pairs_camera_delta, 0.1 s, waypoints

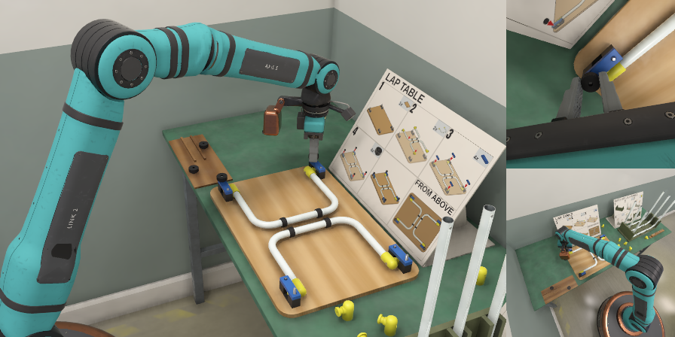R 158 -38 1518, 2 84 54, -16 53 -83, 25. Camera 1546, -1 -84 -54

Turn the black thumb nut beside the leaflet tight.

position x=+0 y=+0 z=+0 rotation rx=+1.0 ry=+42.5 rz=+27.2 grip=-25
